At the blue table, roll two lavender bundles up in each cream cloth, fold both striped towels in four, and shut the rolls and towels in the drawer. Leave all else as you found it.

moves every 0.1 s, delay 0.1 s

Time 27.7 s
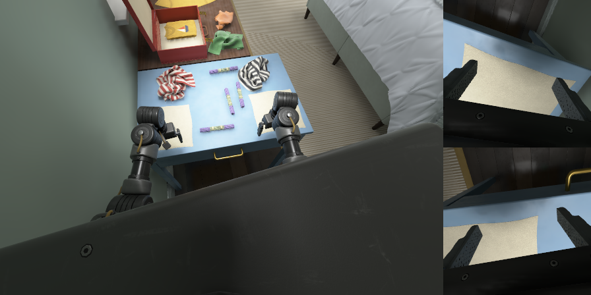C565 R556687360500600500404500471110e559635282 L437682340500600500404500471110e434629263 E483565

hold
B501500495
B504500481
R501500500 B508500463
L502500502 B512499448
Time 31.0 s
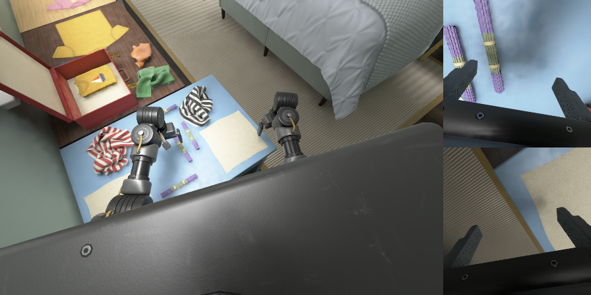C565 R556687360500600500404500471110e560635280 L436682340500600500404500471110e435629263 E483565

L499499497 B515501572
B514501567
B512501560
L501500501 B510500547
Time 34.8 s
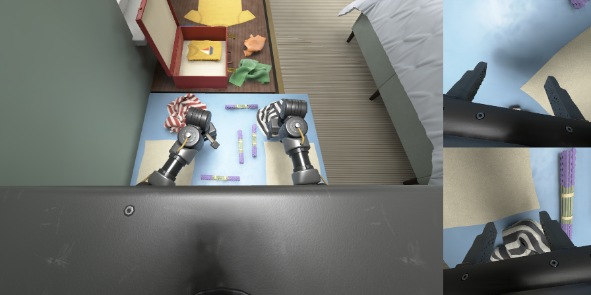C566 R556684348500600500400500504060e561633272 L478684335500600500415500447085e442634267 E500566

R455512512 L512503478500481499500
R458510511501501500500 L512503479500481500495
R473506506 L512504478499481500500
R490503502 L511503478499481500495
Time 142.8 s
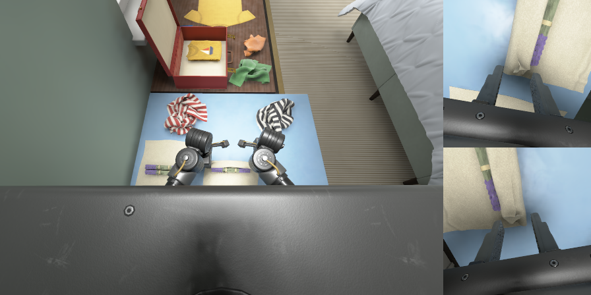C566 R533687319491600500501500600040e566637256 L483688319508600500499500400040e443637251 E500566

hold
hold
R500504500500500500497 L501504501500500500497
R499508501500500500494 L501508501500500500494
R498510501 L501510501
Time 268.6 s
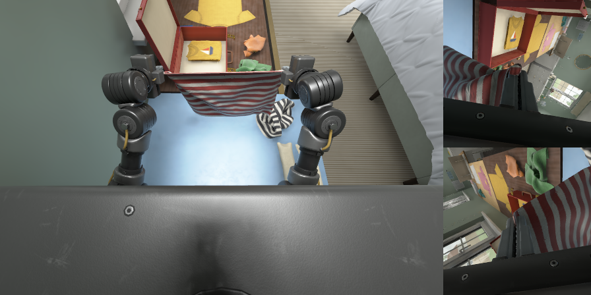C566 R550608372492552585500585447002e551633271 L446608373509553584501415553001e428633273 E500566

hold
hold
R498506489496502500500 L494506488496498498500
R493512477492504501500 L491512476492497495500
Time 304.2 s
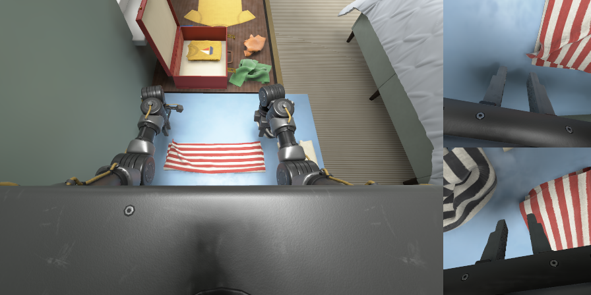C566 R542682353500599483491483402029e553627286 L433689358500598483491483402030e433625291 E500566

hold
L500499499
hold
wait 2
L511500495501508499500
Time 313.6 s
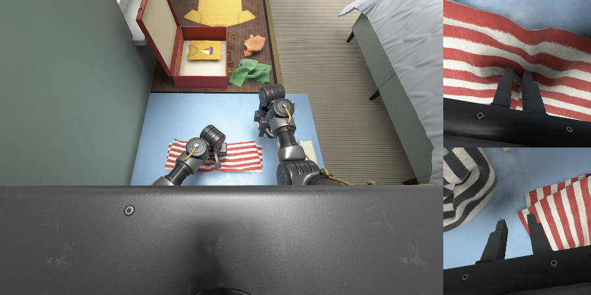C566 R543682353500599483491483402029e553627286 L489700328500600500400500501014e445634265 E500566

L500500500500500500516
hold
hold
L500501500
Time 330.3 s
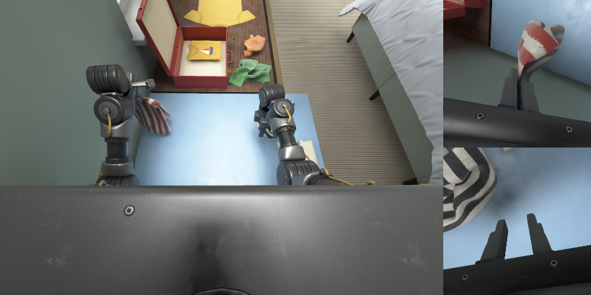C566 R543682353500599483491483402029e553627285 L419636365493590544495543410003e422631277 E500566

L501500499501500500500
hold
hold
hold
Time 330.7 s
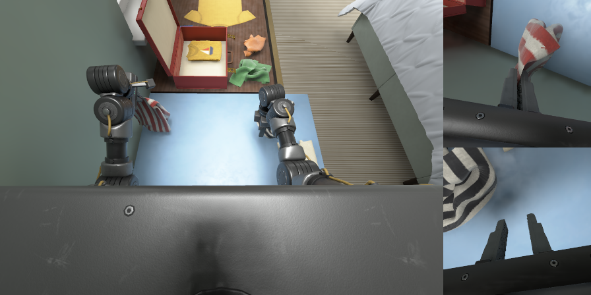C566 R543682353500599483491483402029e553627286 L419636365492589544495544410003e421631277 E500566

hold
hold
hold
hold
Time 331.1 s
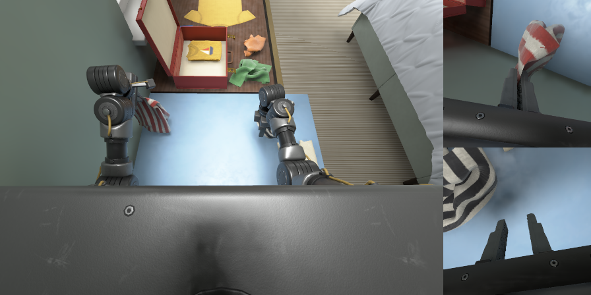C566 R543682353500599483491483402029e553627286 L419636365492589544495544410003e421631277 E500566

hold
hold
hold
hold
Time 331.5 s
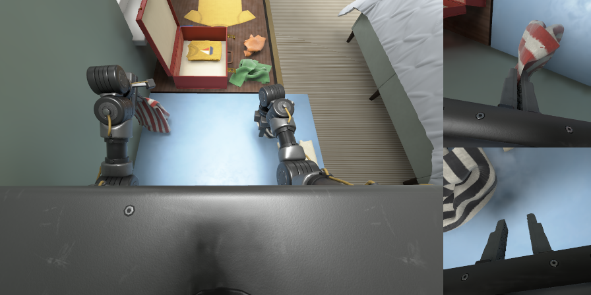C566 R543682353500599483491483402029e553627286 L419636365492589544495544410003e421631277 E500566

hold
hold
hold
hold
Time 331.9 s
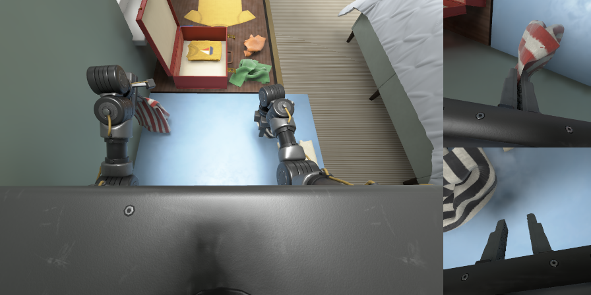C566 R543682353500599483491483402029e553627286 L419636365492589544495544410003e421631277 E500566

hold
L500504493498500500500
L501510485497499499500
L501513481497499499500
L501513481497500499500
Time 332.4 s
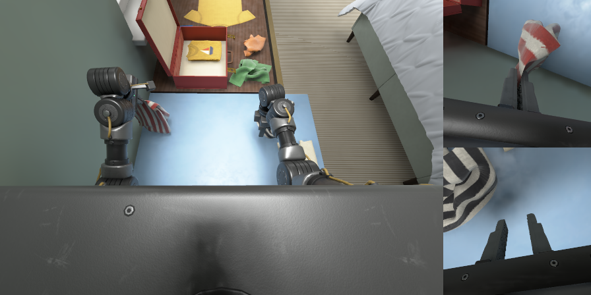C566 R543682353500599483491483402029e553627285 L419638362493590542496542409003e421632274 E500566

L501513481496500499500
L501514481496499499500
L500516481497499500500
L500518481498500500500
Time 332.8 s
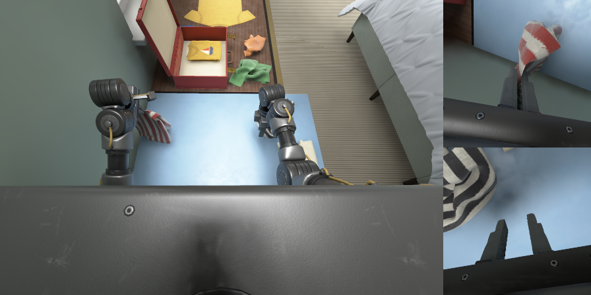C566 R543682353500599483491483402029e553627286 L420644354494592538497537407003e421634266 E500566

L500519480498500500500
L500519479498500500500
L500520479497500500500
L500520480
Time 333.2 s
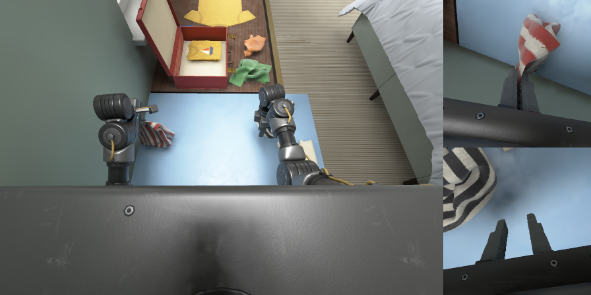C566 R543682353500599483491483402029e553627286 L420652346494593535497535406003e422636256 E500566

L500520480498499500500
L500520479498499500500
L500520479497500500500
L500519480
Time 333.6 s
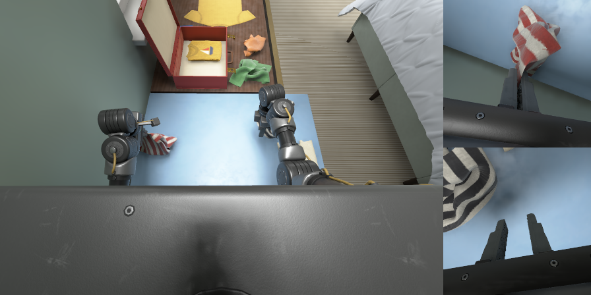C566 R543682353500599483491483402029e553627286 L420661337493595532497532405003e422637246 E500566

L500520480498500501500
L500520479498499501500
L499520479497500500500
L500519480497500500500
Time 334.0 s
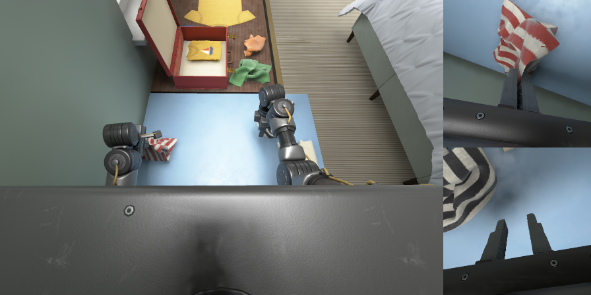C566 R543682353500599483491483402029e553627286 L419669329492595529497529404003e422637237 E500566

L501520480
L500520480498499500500
L500520479498500500500
L500518481498500500500
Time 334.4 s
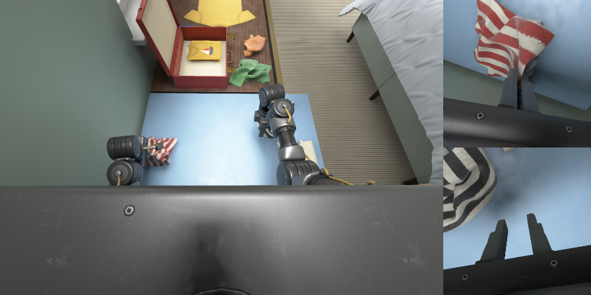C566 R543682353500599483491483402029e553627286 L419677321493596526497526403003e424637229 E500566

L499518481
L500517482
L500515482
L500515482
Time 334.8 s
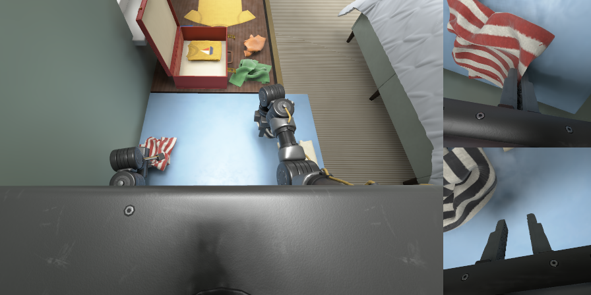C566 R543682353500599483491483402029e553627286 L419683314493597525497525403003e426636223 E500566

L500515483
L500515483
L500515483e505496484
L500515483e505496485
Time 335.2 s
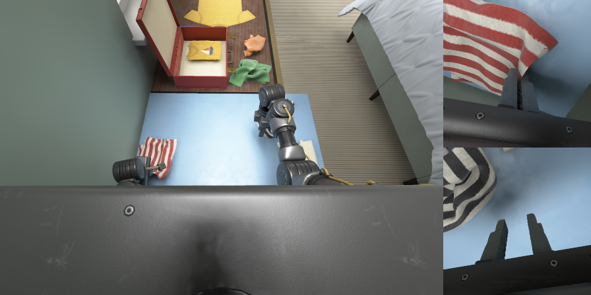C566 R543682353500599483491483402029e553627286 L419690307493597525497525403003e430634216 E500566

L499515482e507495486
L500513484e511495488
L500509489e505497492
Le501499497
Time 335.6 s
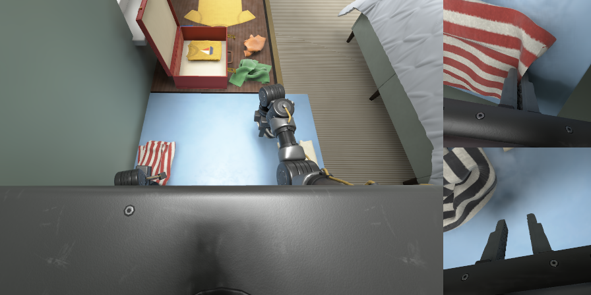C566 R543682353500599483491483402029e553627286 L419696300493597525497525403003e433632210 E500566

hold
hold
hold
hold
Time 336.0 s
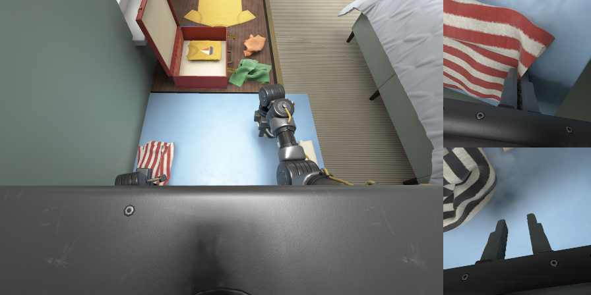C566 R543682353500599483491483402029e553627286 L419697299493597525497525403003e434632209 E500566

L500500499500500500510
L500500499500500500517
L500499498
hold
L500497499
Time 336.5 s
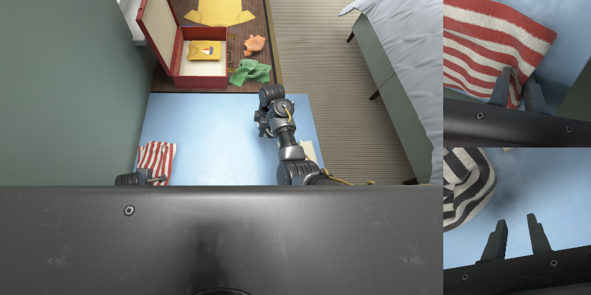C566 R543682353500599483491483402029e553627286 L419696298493597525497525403020e434632208 E500566

L501495499
L502490499
L502486499
L502482500
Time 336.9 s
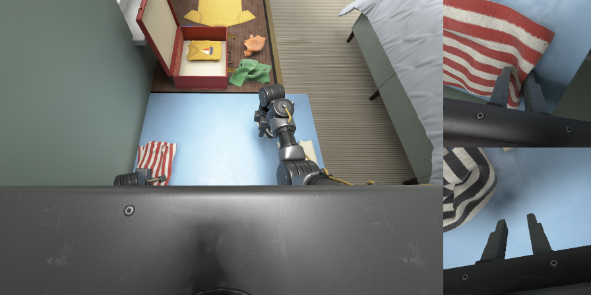C566 R543682353500599483491483402029e553627286 L420694298493597525497524403020e433632208 E500566

L503481500
L505479502
L508479505500501500505
L513477511500507501500
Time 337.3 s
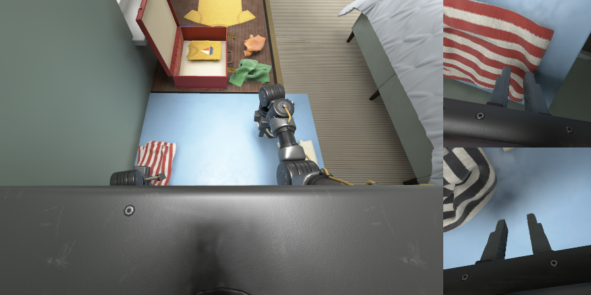C566 R543682353500599483491483402029e553627286 L421686298493597525497525403020e427631207 E500566

L518475516500513502509
L522473522500517502500
L526473525500518502505
L528472527500518501500
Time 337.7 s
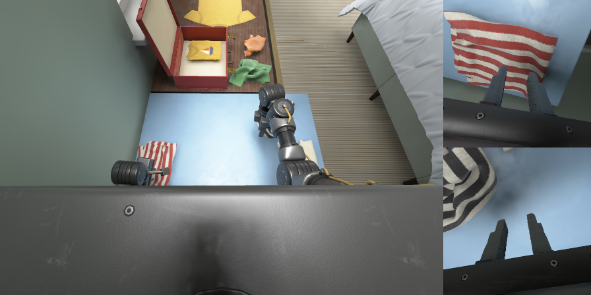C566 R543682353500599483491483402029e553627286 L429675305495596526479524405035e414633218 E500566

L527472526501518502505
L527473525501518502500
L525474524500517502500
L516483516500511500500
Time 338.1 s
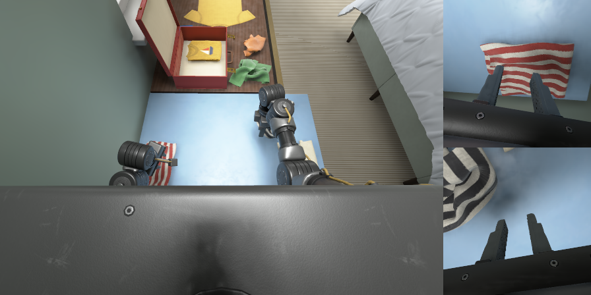C566 R543682353500599483491483402029e553627286 L439664316498596528455524414040e417636233 E500566

hold
hold
hold
hold
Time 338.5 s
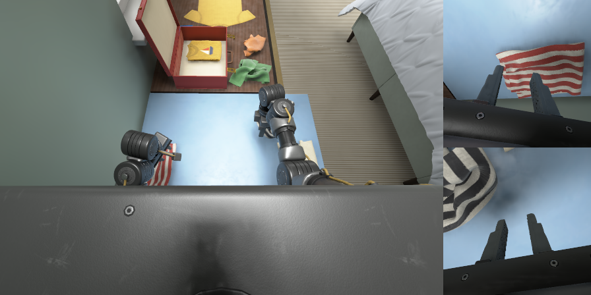C566 R542682353500599483491483402029e553627285 L442661319500596528449524417040e420637235 E500566

hold
R505497504502507500503
R509494507504514500506
R512492508504518501500
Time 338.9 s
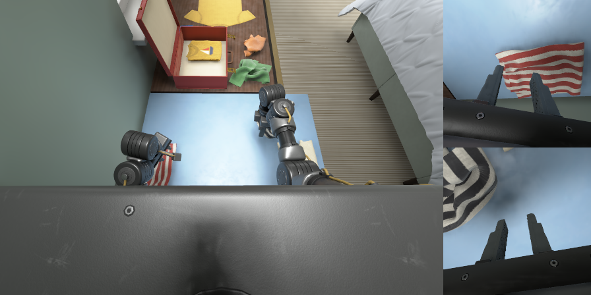C566 R543682353499599484488484402029e553627285 L442661319501596528449524417040e420637235 E500566

R512492507504518501508
R512491508505518501500
R511492508505518500500
R512492508504518500500
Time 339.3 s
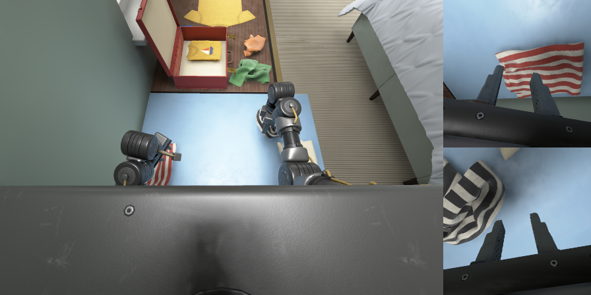C566 R548678357494600492461491408038e555628284 L442661319501596528449524417040e420637235 E500566

R512492508504518501505
R512492508504517501500
R512492508505517501503
R512492508505518500500
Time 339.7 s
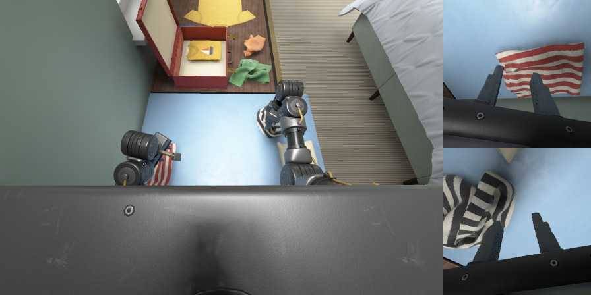C566 R553675360492600499441494419043e556628284 L442661319501596528449524417040e420637235 E500566

R512491508504518500503
R512491509504518501500
R513491509505518501500
R513492508505518500500
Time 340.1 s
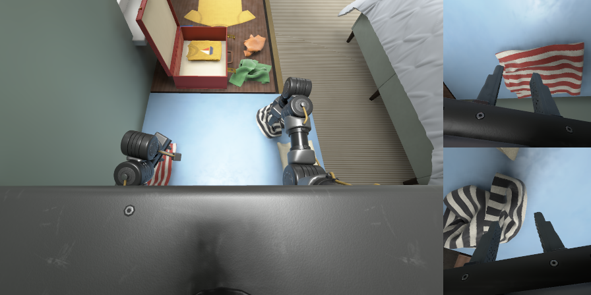C566 R558671364492599508421499439049e558629283 L442661319501596528449524417040e420637235 E500566

R512492508504517500505
R512491508504517501500
R512491508504518501503
R513492508505518501500
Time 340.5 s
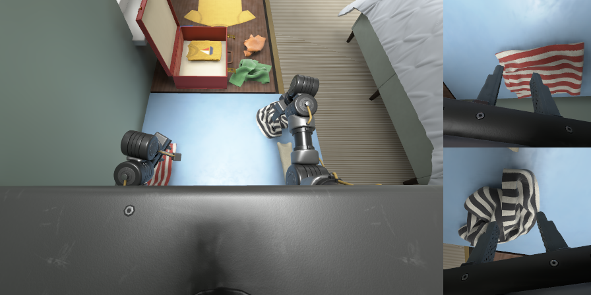C566 R563668367494599515409501458054e560629283 L442661319501596528449524417040e420637235 E500566

R513492509505518500503
R513492508504518500500
R512492507504517501500
R508495505503510501500
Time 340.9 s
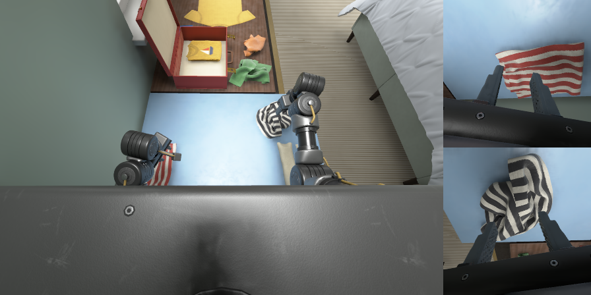C566 R568665371498598522402502483060e563628283 L442661319501596528449524417040e420637235 E500566

R503498502
hold
hold
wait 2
R500499499
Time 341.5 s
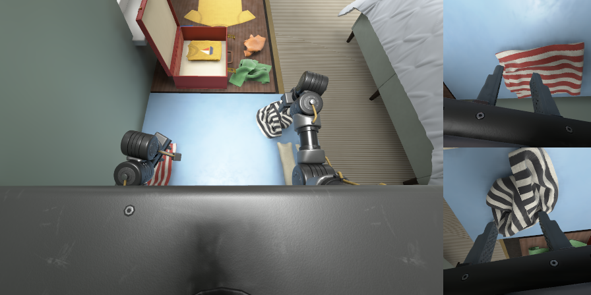C566 R570663372500597525400502492060e564628283 L442661319501596528449524417040e420637235 E500566

hold
hold
hold
R499504498499494498497
R499507495498487497494
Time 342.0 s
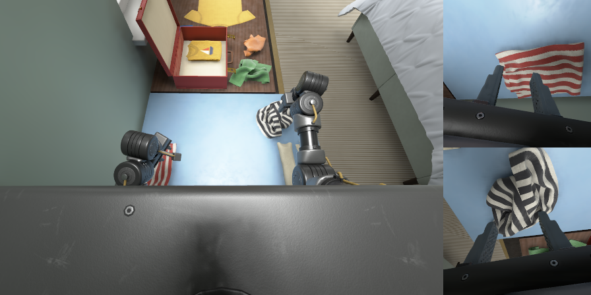C566 R570663371500597525400502491060e565629283 L442661319501596528449524417040e420637235 E500566

R499509494497482497500
R499509494497482498497
R499509494498483497500
R499509493498483497497
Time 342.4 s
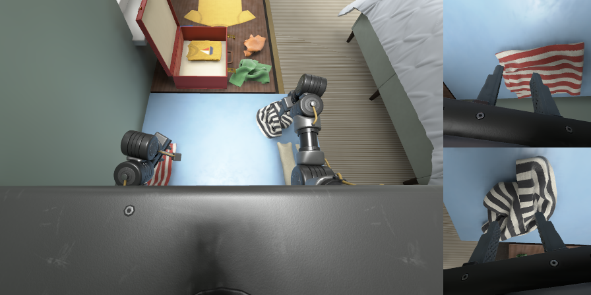C566 R570666369498598521405505470051e563629282 L442661319501596528449524417040e420637235 E500566

R499509493498482497500
R499509494497482498497
R499508494497483497500
R499508494498483497497
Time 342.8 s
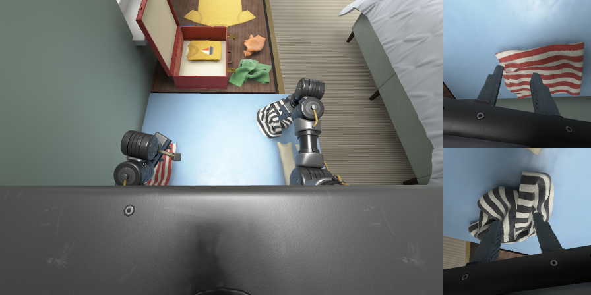C566 R569671367497599517417507445045e562630281 L442661319501596528449524417040e420637235 E500566

R500509493498483497500
R500509494498483498500
R500508494497483497500
R499508494497483497494
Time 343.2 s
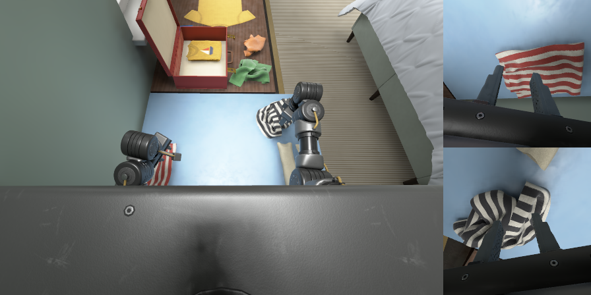C566 R569674364498599514431508428042e562630280 L442661319501596528449524417040e420637235 E500566

R499509494498482497500
R500509494498482498500
R500509494498483497500
R500510494497483497497
